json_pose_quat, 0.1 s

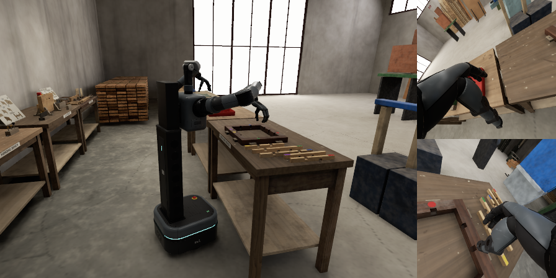R 459 -326 165, 1 0 -100, 30 -95 0, 43, tips 17 17 123, 26 77 124, 6 77 125, -15 77 121. L 427 430 302, 0 0 -100, -100 0 0, 96, tips 17 13 122, 29 -106 123, 6 -107 125, -18 -107 121. Base. Camera -716 -1587 542, 48 82 -30, 86 -51 0
{"right": {"position": [0.459, -0.326, 0.165], "rotation": [0.001, -0.988, -0.153, -0.003], "gripper": 0.043, "thumb": [0.017, 0.017, 0.123], "index": [0.026, 0.077, 0.124], "middle": [0.006, 0.077, 0.125], "ring": [-0.015, 0.077, 0.121]}, "left": {"position": [0.427, 0.430, 0.302], "rotation": [0.001, 0.707, -0.707, 0.000], "gripper": 0.096, "thumb": [0.017, 0.013, 0.122], "index": [0.029, -0.106, 0.123], "middle": [0.006, -0.107, 0.125], "ring": [-0.018, -0.107, 0.121]}, "base": [0.000, 0.000, 0.000]}

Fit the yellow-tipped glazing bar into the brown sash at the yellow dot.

{"right": {"position": [0.438, -0.374, 0.133], "rotation": [0.000, -0.999, -0.049, 0.001], "gripper": 0.044, "thumb": [0.016, 0.016, 0.124], "index": [0.026, 0.077, 0.125], "middle": [0.006, 0.076, 0.124], "ring": [-0.016, 0.077, 0.121]}, "left": {"rotation": [0.000, 0.707, -0.707, 0.000]}}
